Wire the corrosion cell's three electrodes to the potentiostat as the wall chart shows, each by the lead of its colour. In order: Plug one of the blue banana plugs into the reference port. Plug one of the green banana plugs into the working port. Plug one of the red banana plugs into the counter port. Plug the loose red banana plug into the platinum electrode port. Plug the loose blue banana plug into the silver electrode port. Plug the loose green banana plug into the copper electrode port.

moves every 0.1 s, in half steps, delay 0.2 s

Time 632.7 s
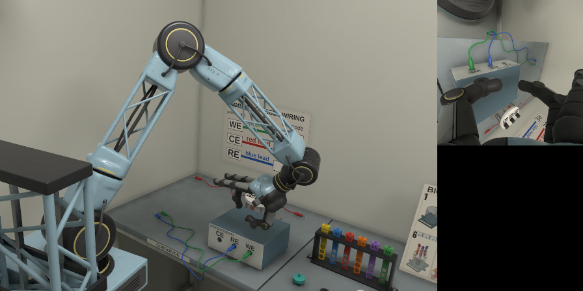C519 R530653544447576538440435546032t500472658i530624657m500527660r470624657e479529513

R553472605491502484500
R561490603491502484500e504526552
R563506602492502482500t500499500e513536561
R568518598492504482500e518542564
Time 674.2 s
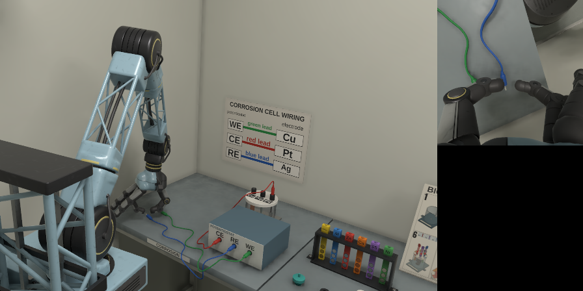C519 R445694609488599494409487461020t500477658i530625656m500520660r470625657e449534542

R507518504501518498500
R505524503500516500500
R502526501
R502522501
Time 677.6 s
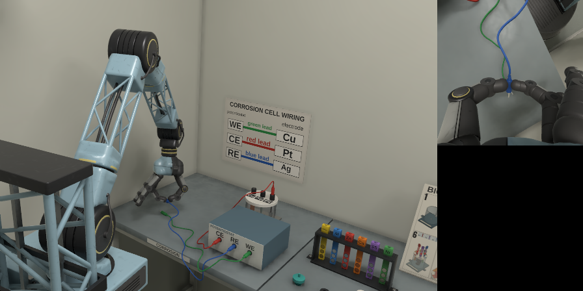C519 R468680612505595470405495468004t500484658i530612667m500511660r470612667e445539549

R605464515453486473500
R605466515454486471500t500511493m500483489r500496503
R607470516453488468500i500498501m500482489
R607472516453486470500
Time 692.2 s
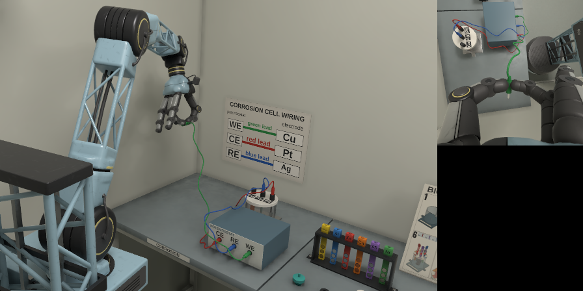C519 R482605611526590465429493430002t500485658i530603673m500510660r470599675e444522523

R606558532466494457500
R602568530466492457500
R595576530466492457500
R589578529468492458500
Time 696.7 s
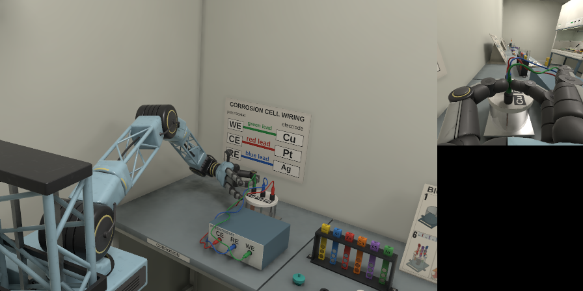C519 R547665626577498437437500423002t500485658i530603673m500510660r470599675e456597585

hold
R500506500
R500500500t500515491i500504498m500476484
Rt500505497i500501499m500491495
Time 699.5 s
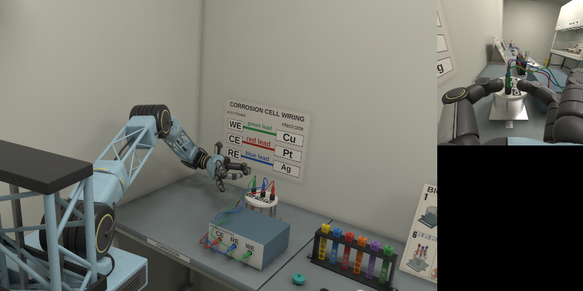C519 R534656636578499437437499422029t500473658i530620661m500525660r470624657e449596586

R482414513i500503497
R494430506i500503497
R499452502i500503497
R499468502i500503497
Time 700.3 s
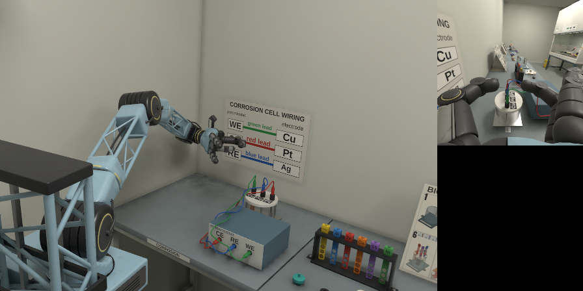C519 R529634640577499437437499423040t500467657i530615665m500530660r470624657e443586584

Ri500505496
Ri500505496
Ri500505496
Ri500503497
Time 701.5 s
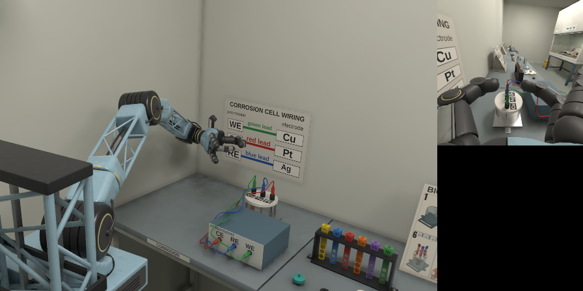C519 R529634640577499437437499423040t500467657i530624657m500530660r470624657e443586584

hold
hold
hold
hold
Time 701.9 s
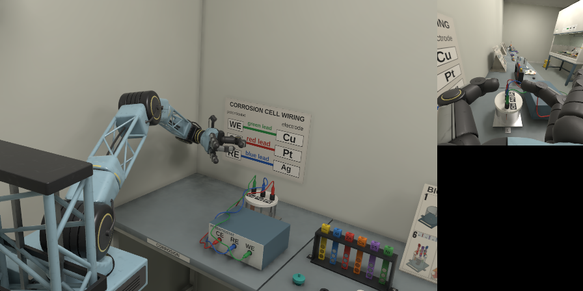C519 R529634640577499437437499423040t500467657i530624657m500530660r470624657e443586584

done
